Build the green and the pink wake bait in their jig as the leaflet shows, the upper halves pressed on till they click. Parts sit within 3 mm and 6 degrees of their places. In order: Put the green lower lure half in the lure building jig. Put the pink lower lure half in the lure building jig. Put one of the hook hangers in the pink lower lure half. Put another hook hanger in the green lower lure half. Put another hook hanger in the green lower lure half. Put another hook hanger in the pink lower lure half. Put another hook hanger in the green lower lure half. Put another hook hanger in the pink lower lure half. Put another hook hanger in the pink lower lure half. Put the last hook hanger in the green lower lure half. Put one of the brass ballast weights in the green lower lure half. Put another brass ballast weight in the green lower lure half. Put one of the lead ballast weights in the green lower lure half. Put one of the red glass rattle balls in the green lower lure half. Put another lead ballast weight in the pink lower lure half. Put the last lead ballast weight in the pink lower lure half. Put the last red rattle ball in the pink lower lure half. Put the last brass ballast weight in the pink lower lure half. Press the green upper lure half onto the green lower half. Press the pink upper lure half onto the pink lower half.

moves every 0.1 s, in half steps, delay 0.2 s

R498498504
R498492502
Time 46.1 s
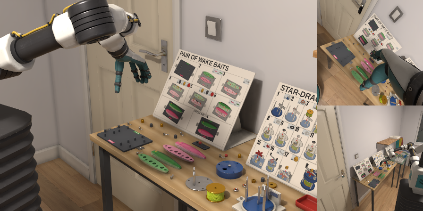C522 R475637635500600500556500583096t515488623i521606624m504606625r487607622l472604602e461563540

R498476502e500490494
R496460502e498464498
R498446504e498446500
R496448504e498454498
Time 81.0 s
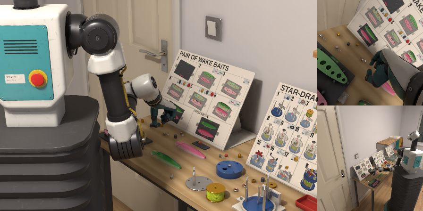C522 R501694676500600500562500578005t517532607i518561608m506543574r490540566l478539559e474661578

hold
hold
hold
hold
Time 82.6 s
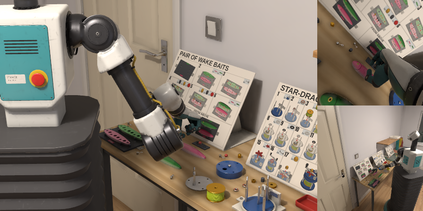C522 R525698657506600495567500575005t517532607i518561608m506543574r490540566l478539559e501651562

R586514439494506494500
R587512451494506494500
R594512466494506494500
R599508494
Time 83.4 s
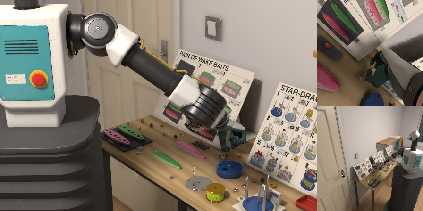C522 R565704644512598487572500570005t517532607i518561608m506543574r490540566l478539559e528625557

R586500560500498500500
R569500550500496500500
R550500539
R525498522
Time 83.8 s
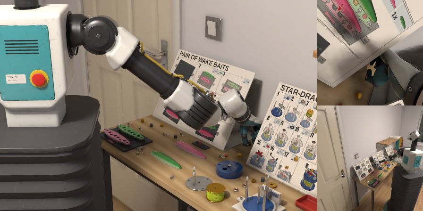C522 R584704656511599487571501570005t517532607i518561608m506543574r490540566l478539559e525633573

hold
hold
hold
hold
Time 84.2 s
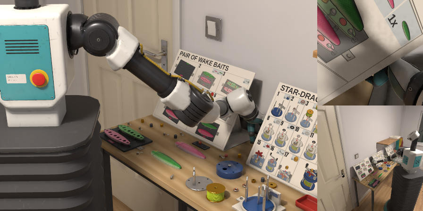C522 R589705660512599487570501571005t517532607i518561608m506543574r490540566l478539559e522635583

hold
R498504500
R498508500
R498510500
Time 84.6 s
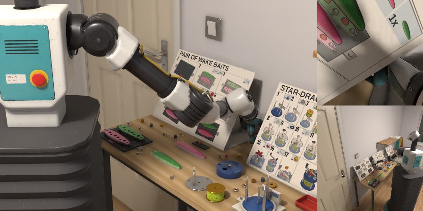C522 R589705660512599488570500571005t517532607i518561608m506543574r490540566l478539559e522635583

R498508500502498498500
R496508500
R496504498500500500500
hold
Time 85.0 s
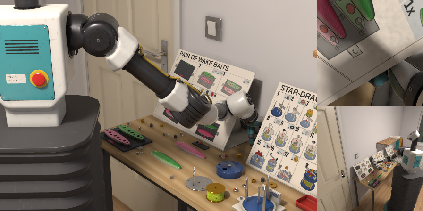C522 R589708660513599488570500572005t517532607i518561608m506543574r490540566l478539559e521636585

R498496500
hold
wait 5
R496494498
hold
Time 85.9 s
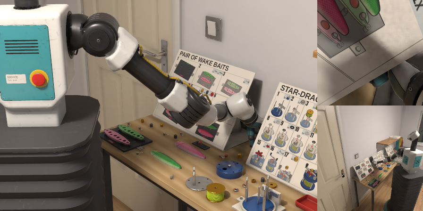C522 R589708660512599488570500571005t517532607i518561608m506543574r490540566l478539559e520637585

hold
hold
Rt500505500i501495500
R498498500
Ri501494500
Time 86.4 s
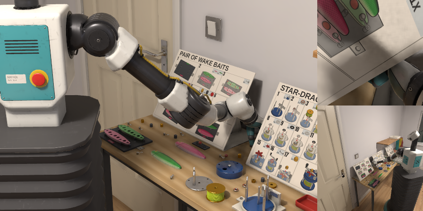C522 R589708660512599488570500571005t517533607i518561608m506543574r490540566l478539559e520637585

Ri500495500
R498496498t500497499i500499499
Rt500499498i500498498m500500498r500500498l501500499
Ri500499498m500500497r500500497l501500497
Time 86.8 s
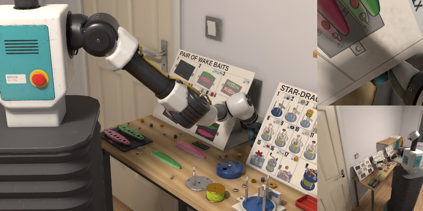C522 R589708660512599488570500571000t517536607i519556609m506543574r490540566l478539559e520637585

R498496500t500502499i500497499m500500497
Rm500500497r500500497
Rm500500497l500501498
R496492500r500501498
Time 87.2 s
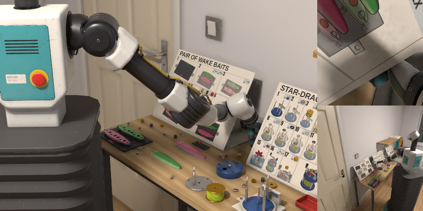C522 R589708660512599488570500571000t517535605i519554607m506543572r490540564l479539557e520637585

R498484500
R487478489t500502500
R466480472500502500500
R443484454
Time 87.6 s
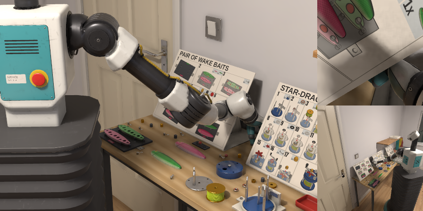C522 R589707660512599488570500571000t517535606i519554608m506543569r490541561l479540555e521636585

R425484443500504500500
R411484444
R401486452
R398488464500498502500
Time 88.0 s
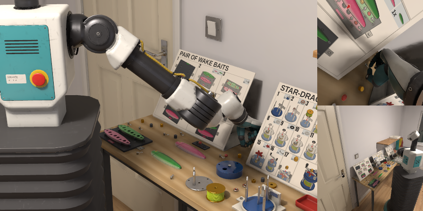C522 R577704650513598488572499570000t517536606i519554608m506543569r490541561l479540555e526631568

R397490474500494502500
R395490485500488502500
R392490497498480502500
R401488510498472502500
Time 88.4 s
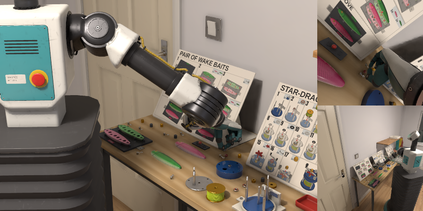C522 R556702643513599489570499572000t517536606i519554608m506543569r490541561l479540555e529623556

R413488519500466500500
R426488525500464500500
R434488528500464500500
R442490528498464500500
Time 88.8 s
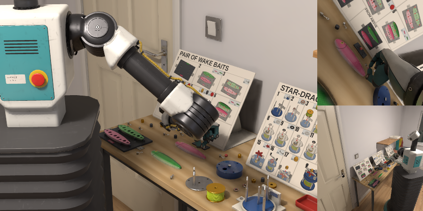C522 R536700645515599492553499585000t517536606i519554608m506543569r490541561l479540555e523629551

R444490529500464500500
R448490525500468500500
R457490519500474500500
R473494512500482500500t501503499
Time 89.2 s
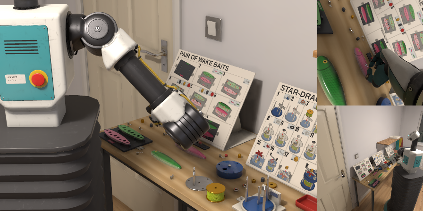C522 R524698650517598495530499596000t517536606i519554608m506543569r490541561l479540555e517636550

R488494507
R496498504
hold
R498498502
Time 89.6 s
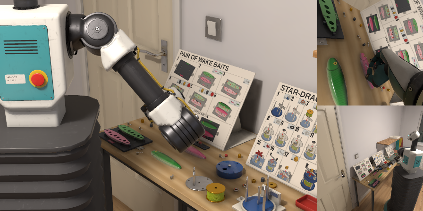C522 R520697652518598497519499598000t518536606i519554608m506543569r490541561l479540555e514639551

hold
hold
R498500502
hold
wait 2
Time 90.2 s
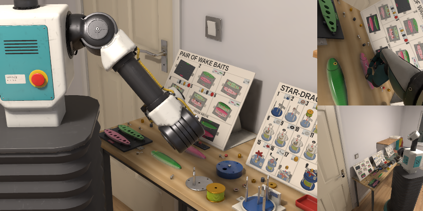C522 R520697653517598497519499598000t518536606i519554608m506543569r490541561l479540555e514639551

B501501505
B505502518
B510504537
B513506551
R498500508498500500500 B514507558
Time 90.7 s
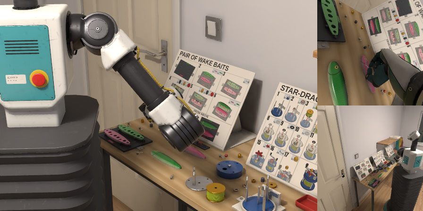C522 R517697657517598498516499599000t518536606i519554608m506543569r490541561l479540555e514639554

R496498504 B514507556
B512505545
B508503528
hold
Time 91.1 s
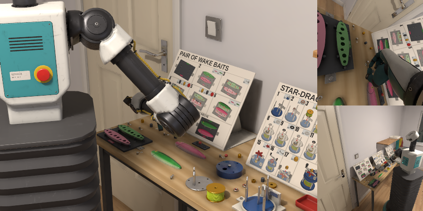C522 R498697679518598500500500600000t518536606i519554608m506543569r490541561l479540555e512639575

hold
hold
hold
hold
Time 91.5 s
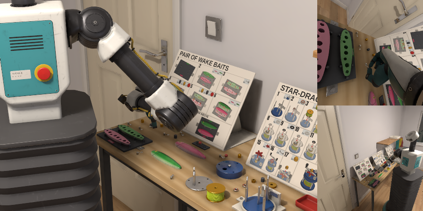C522 R495697682518598501497500600000t518536606i519554608m506543569r490541561l479540555e512639582

hold
R484492501500490500500
R470486500500480500500
R454488499500470500500
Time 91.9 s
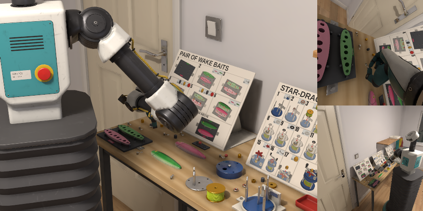C522 R495697682518598501496500600000t518536606i519554608m506543569r490541561l479540555e512639582

R442494500500466500500
R436498500500464500500
R434498500500462500500
R436498500500464500500
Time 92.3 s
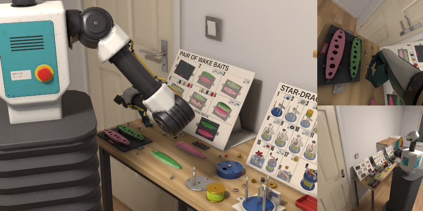C522 R485696682517598505475500597000t518536606i519554608m506543569r490541561l479540555e509641581

R436498500500464500500
R438498500500464500500
R438498500498462500500
R436498500498462502500
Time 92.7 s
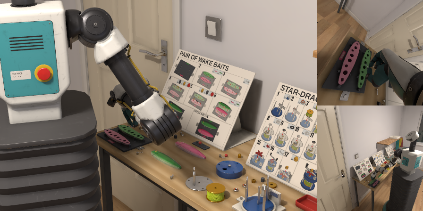C522 R472696682516598509450500587000t518536606i519554608m506543569r490541561l479540555e500648581

R436498500500462502500
R440504500500464500500
R444512499500466500500
R462522500500472500500
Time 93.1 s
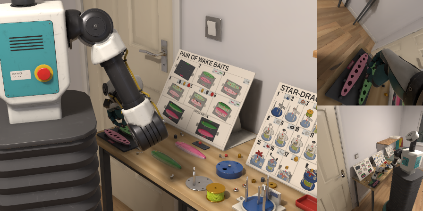C522 R459696682512598513428500570000t518536606i519554608m506543569r490541561l479540555e491654583

R482528501498480500500
R494520502498490500500
hold
R498498500
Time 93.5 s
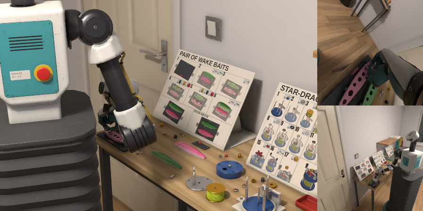C522 R452701682510598514417501556000t518536606i519554608m506543569r490541561l479540555e483657586

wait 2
R498498500500498500500
R500498498500496500500
R500500498500496500500
R500502500
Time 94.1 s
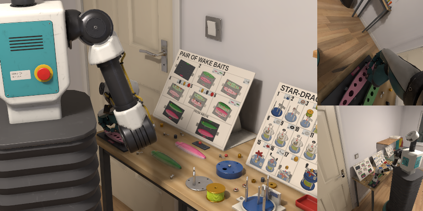C522 R452701682510598514417500555000t518536606i519554608m506543569r490541561l479540555e483657586

R498506500
R498506500
R498506500
R498506500
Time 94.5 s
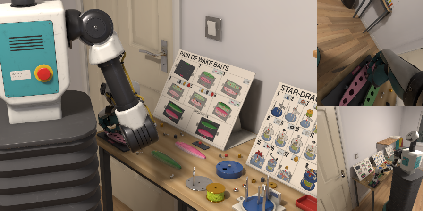C522 R453702682510598515416500554000t518536606i519554608m506543569r490541561l479540555e484657586

R498504500
hold
hold
Rt499502499
